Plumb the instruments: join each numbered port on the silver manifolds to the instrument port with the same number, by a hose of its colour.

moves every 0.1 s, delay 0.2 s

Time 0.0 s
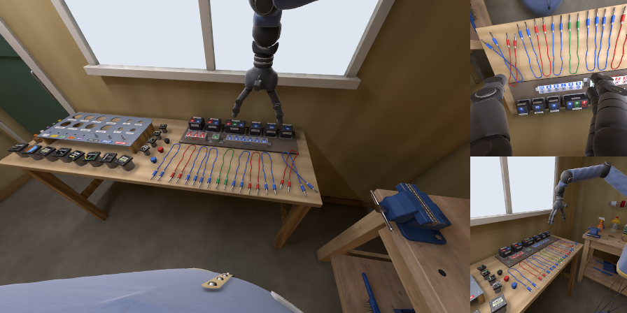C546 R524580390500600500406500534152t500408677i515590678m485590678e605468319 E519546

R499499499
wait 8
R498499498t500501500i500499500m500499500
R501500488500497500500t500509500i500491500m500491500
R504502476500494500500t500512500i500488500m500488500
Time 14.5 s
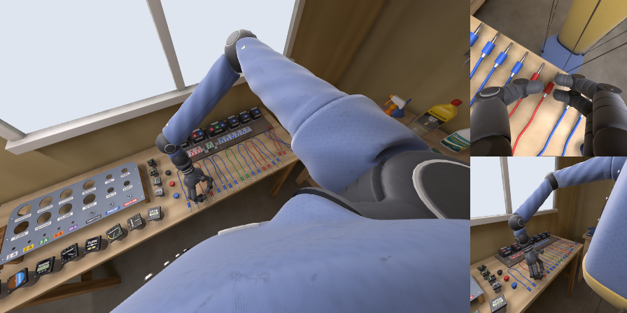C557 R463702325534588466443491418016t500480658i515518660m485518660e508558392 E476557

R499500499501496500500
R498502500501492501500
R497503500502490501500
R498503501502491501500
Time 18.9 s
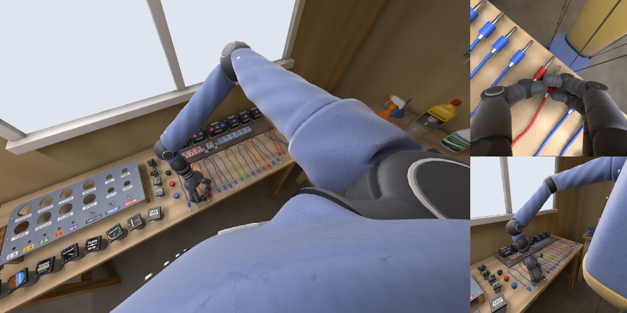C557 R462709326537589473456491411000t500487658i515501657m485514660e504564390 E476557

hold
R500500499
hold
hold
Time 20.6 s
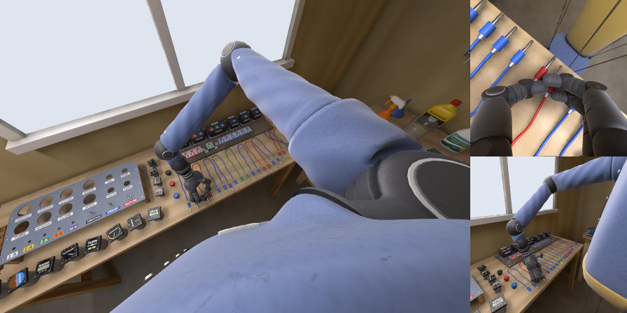C557 R462709326536589473456491411000t500488658i515500657m485514660e504564390 E476557

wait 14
R500487498502502501500
R499472499504504503500
R498456506507507506500t500507496
R495450515511511509500t500505497i500499500m500492497e533457513
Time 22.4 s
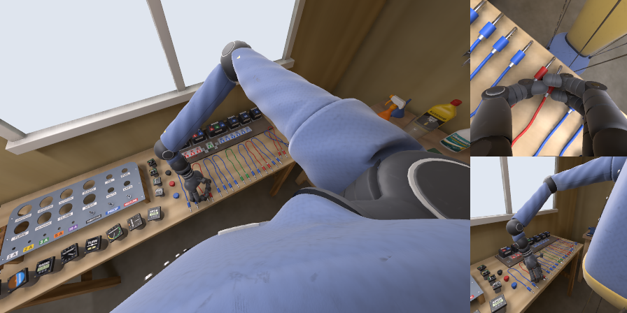C557 R462707326536590474455492411000t500488658i515500657m485514660e505563391 E476557

R490459530515514512500
R485473541518516513500
R482482548520518512500t500507496i500498499m500492496
R481483549521518511500t500508495i500497498m500491495e511479502
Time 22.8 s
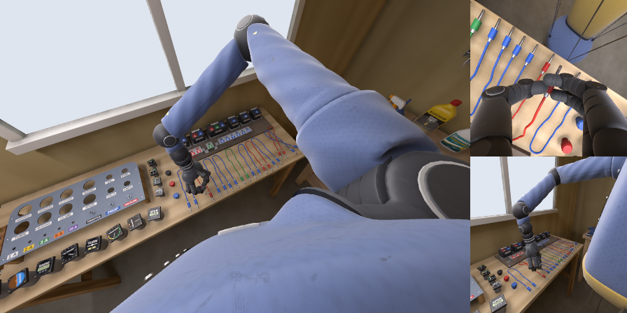C557 R459690333520597484443499418000t500488658i515500658m485514661e517548396 E476557

R481483549522518510500m500490495e497479498
R481483548524518508500i500497498
R481484549524519506500
R481483550525519504500
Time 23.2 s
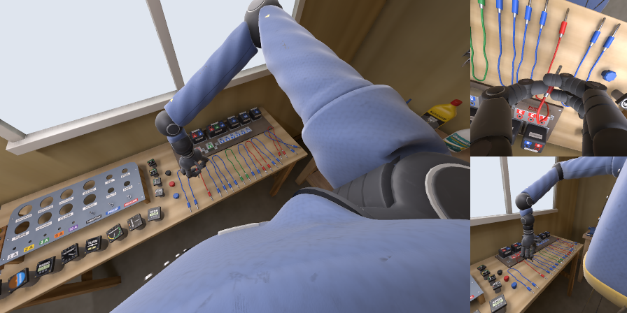C557 R451682354503599511423509437000t500488658i515500658m485514661e522539397 E476557

R481484550525519503500e449490483
R480488549525518501500e440491478
R480505546521515499500e435495473
R481522541516511499500e445510476
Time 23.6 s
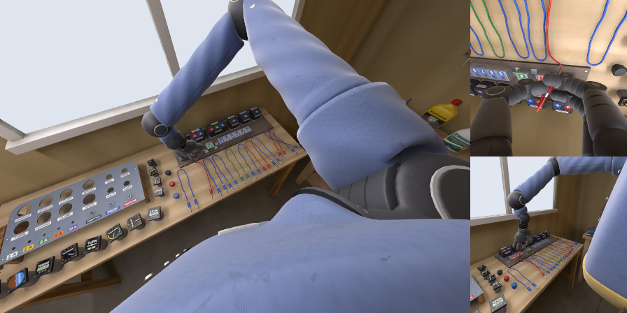C557 R444675377504591542408520465000t500488658i515500658m485514661e508533392 E476557

R486527529509506499500e467522486
R493523515504502499500e486524495
R499514505e496515499
Re497507499
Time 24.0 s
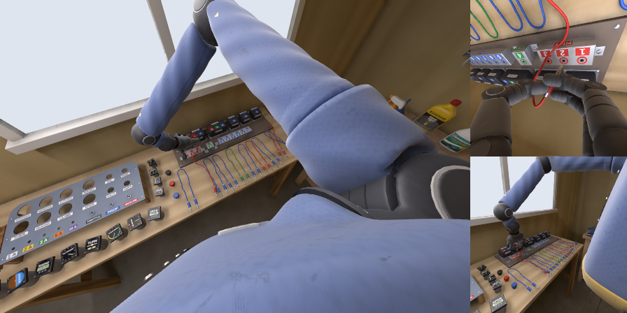C557 R437680395513579560404526486000t500488658i515500657m485514661e489535384 E476557

Rt500506497i500499500m500493497
hold
hold
Rt500506496
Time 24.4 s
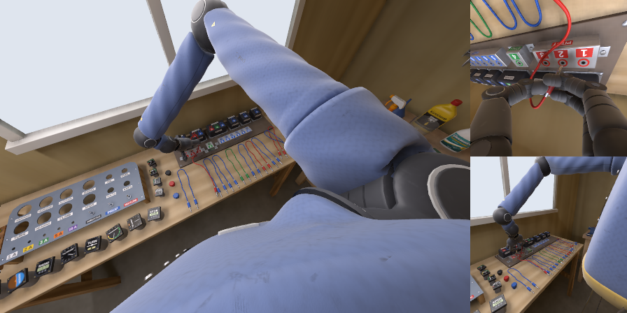C557 R436684396513579560405526487000t500488658i515500658m485514661e487538383 E476557

hold
hold
hold
hold
